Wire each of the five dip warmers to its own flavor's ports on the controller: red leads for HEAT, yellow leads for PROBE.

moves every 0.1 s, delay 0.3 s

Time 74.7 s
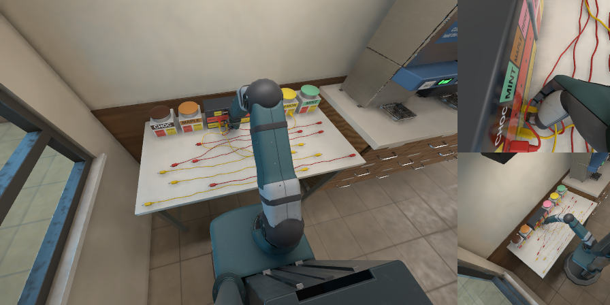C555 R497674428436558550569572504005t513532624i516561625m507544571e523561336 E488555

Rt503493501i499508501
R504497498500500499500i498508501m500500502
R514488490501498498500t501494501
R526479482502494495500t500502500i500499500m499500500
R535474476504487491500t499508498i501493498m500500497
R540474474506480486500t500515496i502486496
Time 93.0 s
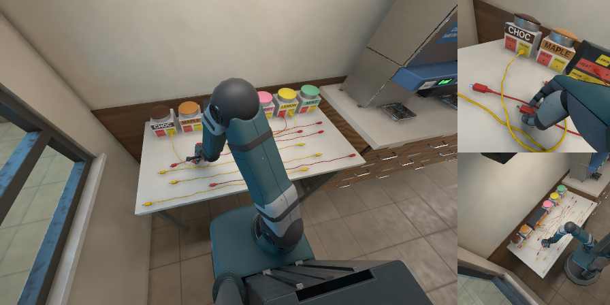C555 R455679364464593491481502598011t516528624i515565625m506543574e503549314 E488555

R499503498t500505500i500496500
R499502498
Ri500496500
R499503498t500504500i500499500
Rt500504500
Rt499504500
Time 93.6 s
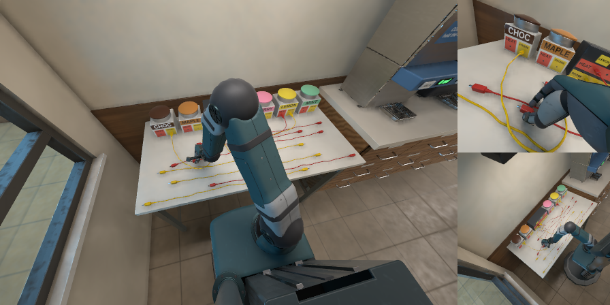C555 R455679364464593491481502598006t516532624i515563626m506543574e503549314 E488555

Rt499504500
R499501498
R500491498498501500500t501509497i502489497m500500499
R502479500496504501500t502518493i503479493m500500497
R511470508493511503500t503525489i505473489
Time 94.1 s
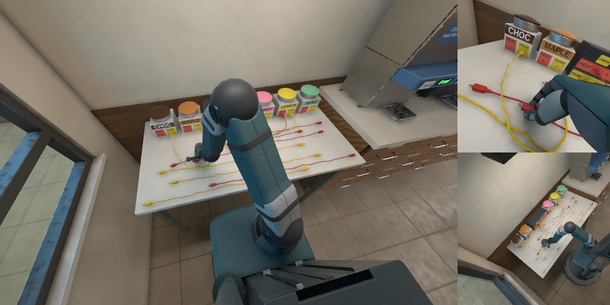C555 R455679364464593491481502598002t515536625i515564626m506544574e503549314 E488555

R522468515490518504500m500500497
R529475521488523505500m500500497
R533484524488526506500m500500497
R535490525488527506500m500500497
R537492526489527506500
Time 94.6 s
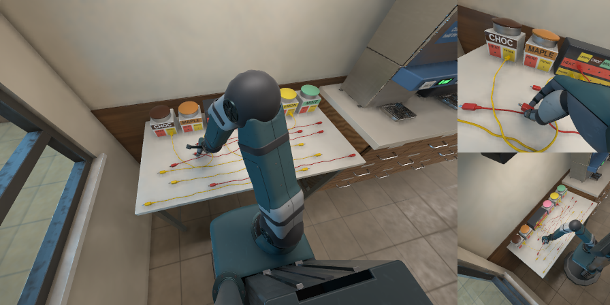C555 R461666368457590488501514599000t515538624i515561625m506544571e511542308 E488555

R538493526489527506500m500500497
R537493525489527506500
R537493525490527506500
R538493526490528506500m500500497
R538494526490528506500
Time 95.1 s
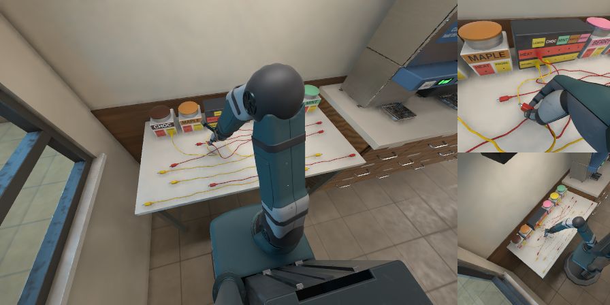C555 R478661381442581495544537582000t515538624i515561625m507544567e519540308 E488555

R537495527491528506500
R535497530491527505500m500501499
R531500533491526505500
R518507533493519504500
R506511529496511502500
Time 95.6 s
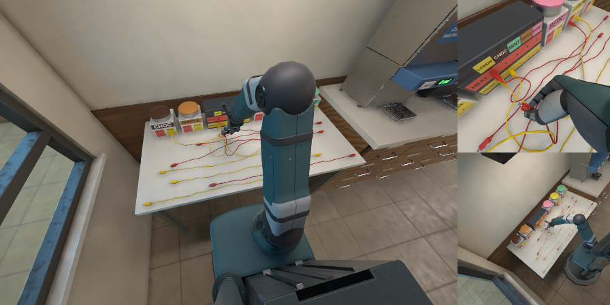C555 R496657395435575513572555542000t515538624i515561625m507544563e526541312 E488555

R500508519499505501500
R500503509500502501500
R501501503500501500500
hold
hold
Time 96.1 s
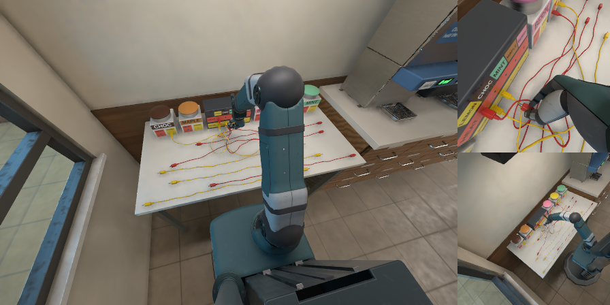C555 R502660409435573523576562518000t515538624i515561625m507545563e527548322 E488555

hold
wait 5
R498500508
R495500517499500500500
R493501523498499499500
R493501525498499499500
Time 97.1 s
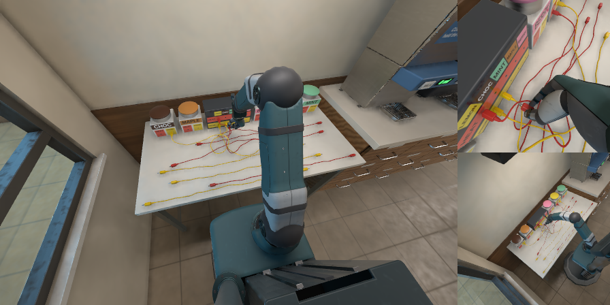C555 R502660410436573523576562517000t515538624i515561625m507545563e527548323 E488555

R495500522
R496500517
R497500511500500500500
R498500508
R499500505
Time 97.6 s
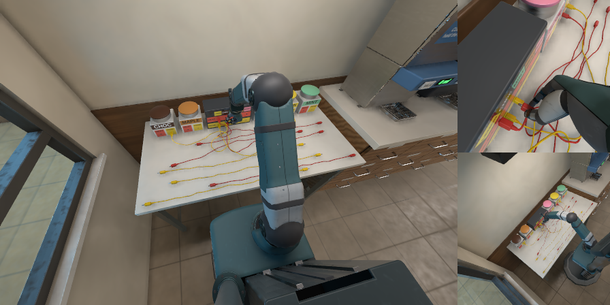C555 R499661421436574520577562516000t515538624i515561625m507545563e525555330 E488555

R499499503
hold
hold
R500500501
hold
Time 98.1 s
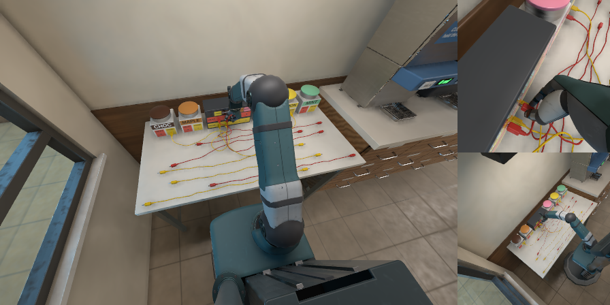C555 R498661425436574520577562516000t515538624i515561625m507545563e524557333 E488555

hold
R499500502499501500500
R498500503498503500500
R498500505498503501500
R497499506498503501500
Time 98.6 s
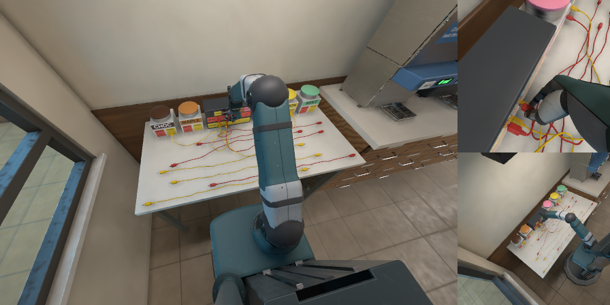C555 R498661425436574520577562516000t515538624i515561625m507545563e524558333 E488555

R497499507498503500500
R497499507498503500500
R496499507498503500500
R496499507499502500500t507523490
R496500507
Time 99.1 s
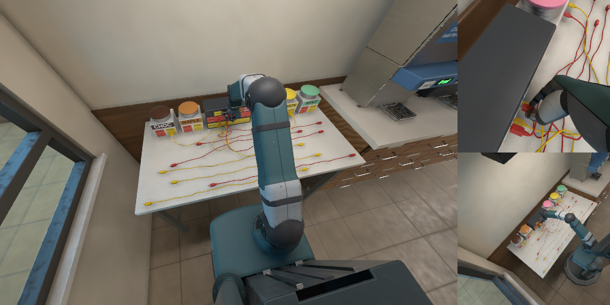C555 R498660427437575520577563509000t513539624i515561625m507545563e524560335 E488555

R496500508501501500500
R495501508
R496502507t510523490
hold
hold
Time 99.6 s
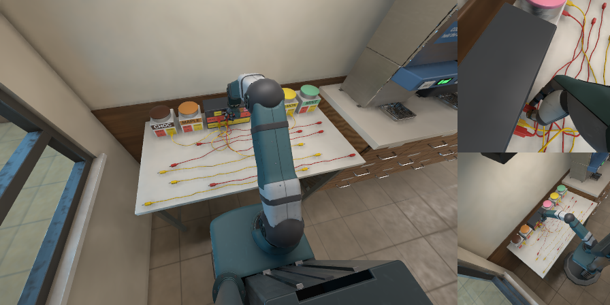C555 R497660428437575520577563505000t511540623i515562625m507545563e523561337 E488555

R497501503t508517493i503480493
R498501501t503506498i501493498
R498501500t500499500i500501500
R498501499t500497500i500503500
Rt500495500i500505500
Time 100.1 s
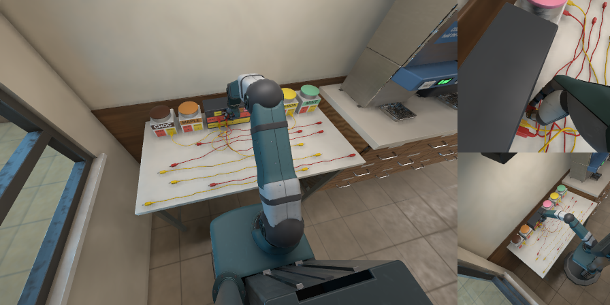C555 R497660428437575520577563505000t511539623i515562625m507545563e523562337 E488555

R499500499t502491500i500505499m500499505
Rt503492501i500503500m500499504
Ri500499500m500499508
R502498499i500497500m499500506
R511489496500499500500t501499500m500500503
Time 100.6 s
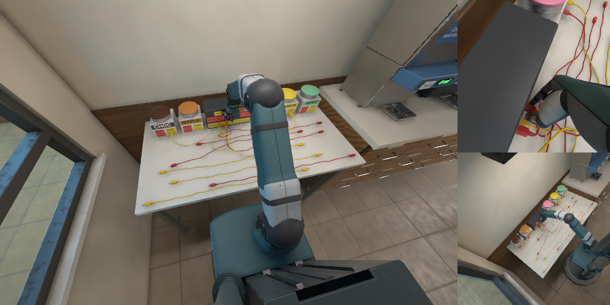C555 R497661428437575521577564505007t511534623i515567625m507545564e523561336 E488555

R523481492502498499500t501500500m500500502
R538481486504493498500m500500502
R550487481506487495500
R557494480508482493500m500500502
R559500481509480491500
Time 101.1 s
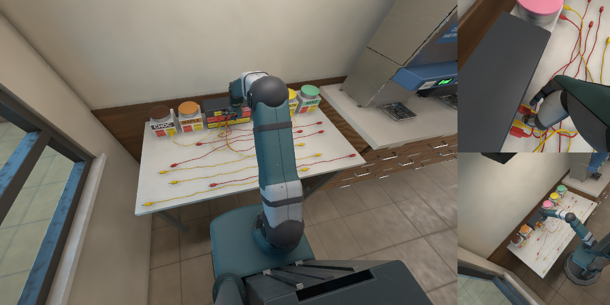C555 R502656426437575521577563507011t514528624i515566625m507544571e526557333 E488555

R560502485508480489500m500500501
R562502491508481488500
R563502495507481487500
R564501498507481485500
R564501500506481484500
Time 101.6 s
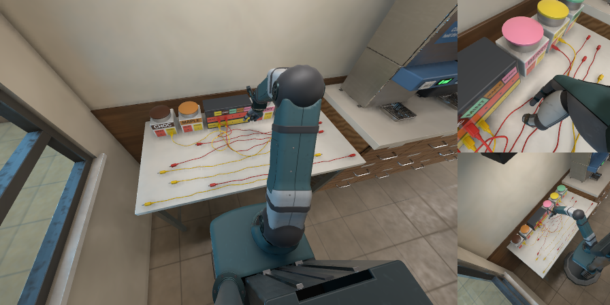C555 R531653416443581513578549540011t515528624i515565625m507543574e538547322 E488555

R563501502505481483500
R563502504504481482500
R563502504503481481500
R562501504503482480500
R561502504502482479500
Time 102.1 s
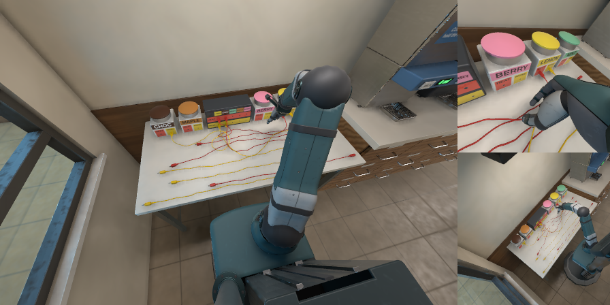C555 R564654415464593506568522570011t515528624i515565625m507543574e549547321 E488555

R562503504500481478500
R561503504499482477500
R561504503499482476500
R561505501498483475500
R560507500496484475500
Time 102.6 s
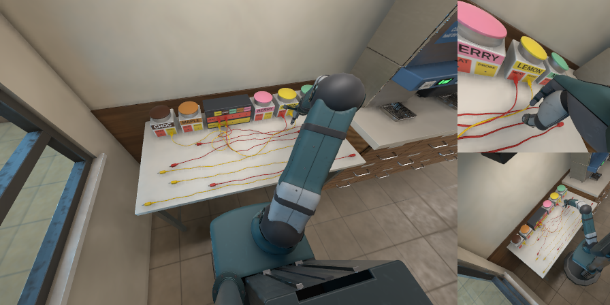C555 R598656418499600502543498590011t515528624i515565625m507543574e560552324 E488555

R559510499495484475500
R555515497494485475500
R549521496494486476500
R532528497495489482500
R514531499497493488500
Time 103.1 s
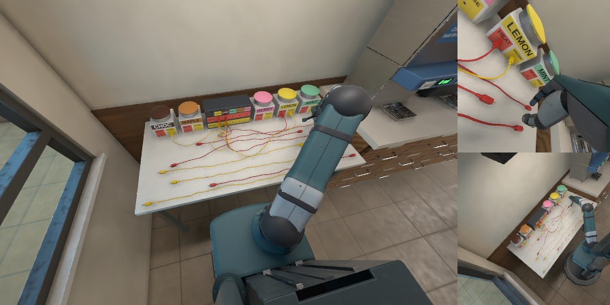C555 R632659419542591503509492599011t515528624i515565625m507543574e572561327 E488555

R504521500499496494500
R501508499
hold
R499500500
hold
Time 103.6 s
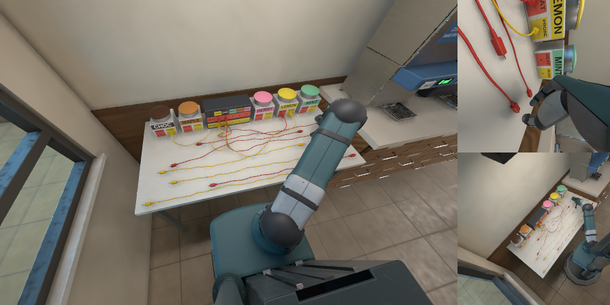C555 R647671418565576506491500600011t515528624i515565625m507543574e580572331 E488555

hold
hold
R499510500499499500500
R498519500497498499500
R499521500
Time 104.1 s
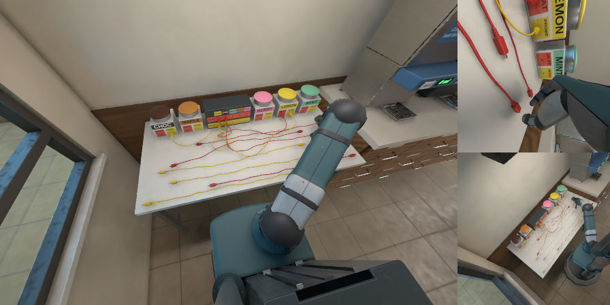C555 R647671418565576506491500600011t515528624i515565625m507543574e580572331 E488555

R499517500
R499510500
R500503501500500500500
hold
hold
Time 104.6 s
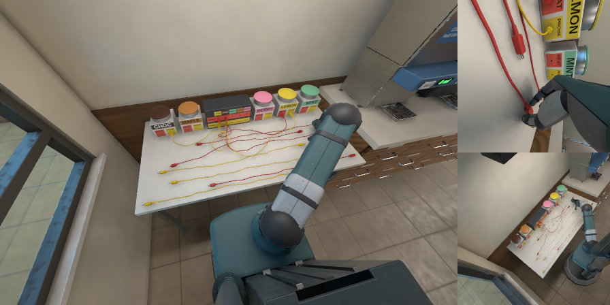C555 R647680418566575506489502599011t515528624i515565625m507543574e581577333 E488555

Rt500505500i500497501
hold
Rt500505500i500496500
R500502499t500505500i501493500
Rt500504500i501493500
Rt500504500i501492499
Rt501508497i502488496m500500499
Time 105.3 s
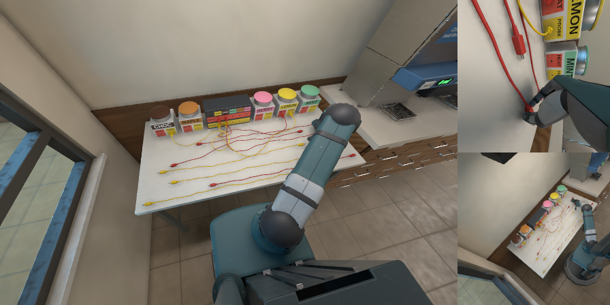C555 R647679418566575506489502599005t515533624i515563626m507543574e581578333 E488555

Rt502518493i504480491m500500497
Rt503526488i505473487
Rt503525489i505474488m500500497
Rm500500497
Rm500500497
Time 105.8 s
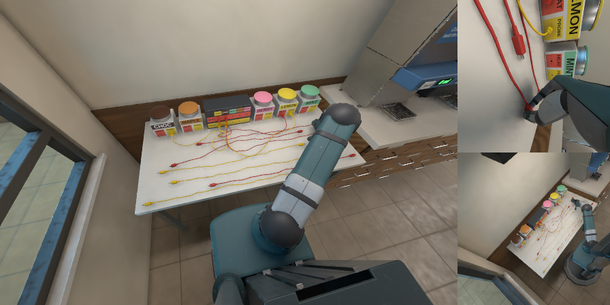C555 R647679418566575506489502599001t515535624i516559626m507543573e581578333 E488555

Rt503524490m500500497
hold
R500500499m500500497
R499488499
R495474499
R480466497500497500500t502517494i504480492m500500497
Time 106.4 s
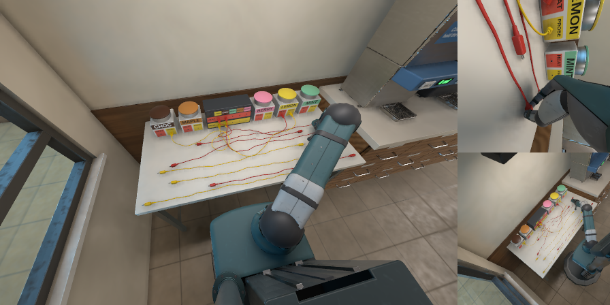C555 R647679418566575506489502599000t515537624i516559626m507544568e581578333 E488555

R463470495499495500500t501510497i502487496
R453478493499494500500t501511496i502486495m500501498
R448486492499493500500t502515495i501483494m500501499
R446491492499493500500t503518494i503480492
R445493492499492500500t502520493i503478491
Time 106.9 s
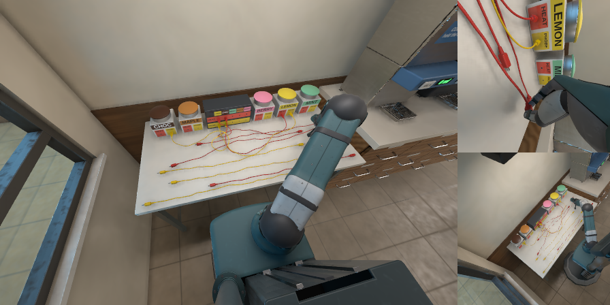C555 R638668417565575508485503599001t515536624i518559626m507544564e575566329 E488555

R444495492499492500500t503522491i504476489
R443497492499491500500t503525490i505474488
R443498493499490500500
R444498493499490500500
R444498492499490500500
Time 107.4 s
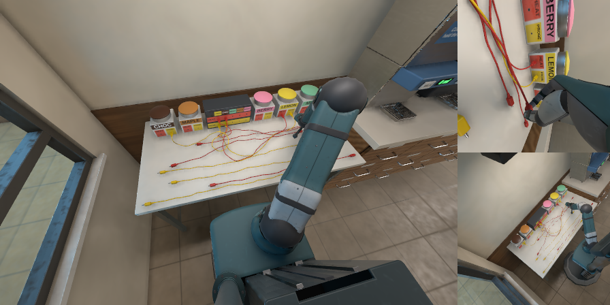C555 R610662413564575517471504596001t515536624i516559626m507545563e562553324 E488555

R443498492499489500500
R443499492498489500500
R444499492498489500500
R444499493499488500500
R443499493499488499500
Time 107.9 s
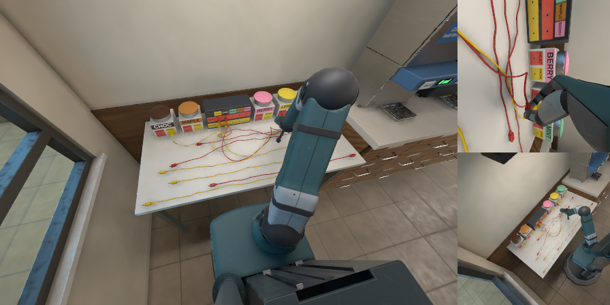C555 R580661409561575527454505589001t515536624i516559626m507545563e550546320 E488555

R443500492499487499500
R442500492499487499500
R442500492499487500500
R443500492499487500500
R443500492499487499500
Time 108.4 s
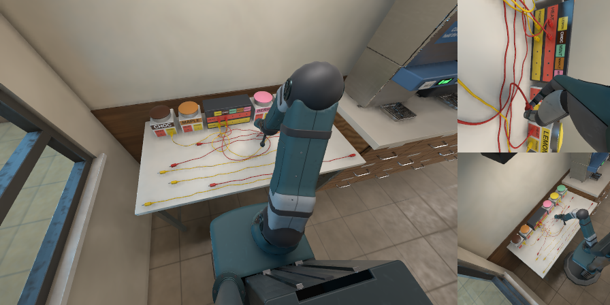C555 R551660405555574538436508576001t515536624i516559626m507545563e540543316 E488555

R443499492499487499500
R442500492499487499500
R442500492499487499500
R442501492499487499500
R441500491499487499500
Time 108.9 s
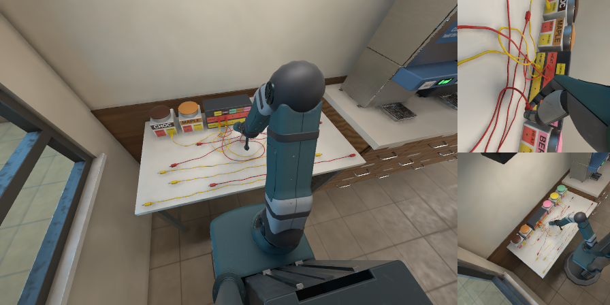C555 R521660401546574549420511558001t515536624i516559626m507545563e530541314 E488555

R442500491499487499500
R442501491500487499500
R442501491500487499500
R442501491499488499500
R442501491499488499500
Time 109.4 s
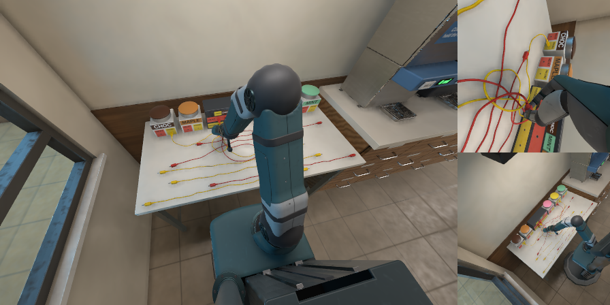C555 R491660397534574558408514537001t515536624i516559626m507545563e520542312 E488555

R443502491500488499500
R442502491500489499500
R442502491500489499500
R443502491500490499500
R443502491500490499500
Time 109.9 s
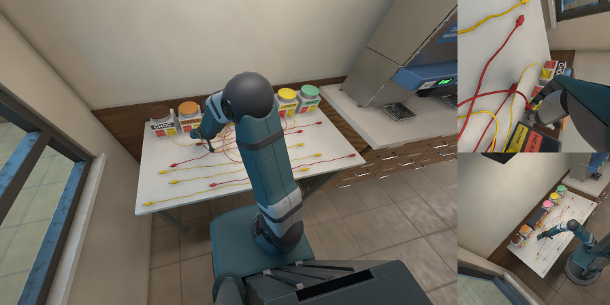C555 R462661393523574564403517515001t515536624i516559626m507545563e508546313 E488555

R444503491500490499500
R444504491500491499500
R444506492500491499500
R444507492500491498500
R444508492500491498500
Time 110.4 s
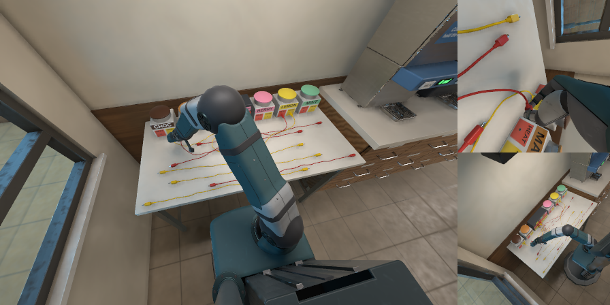C555 R431662389512573567402520497001t515536624i516559626m507545563e496553313 E488555

R445509494501492498500
R448513500501493498500
R456516507501494498500
R481516514501498498500
R505513518501501499500
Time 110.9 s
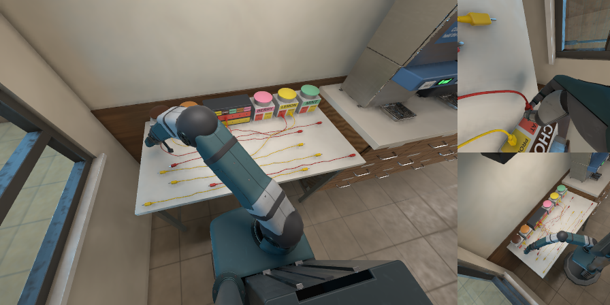C555 R402666386505573568405524481001t515536624i516559626m507545563e481567315 E488555

R512507514500502499500t503522491i504477490
R507504507t502514495i503484494
Rt501511497i501488496
Rt502511496
R501499501
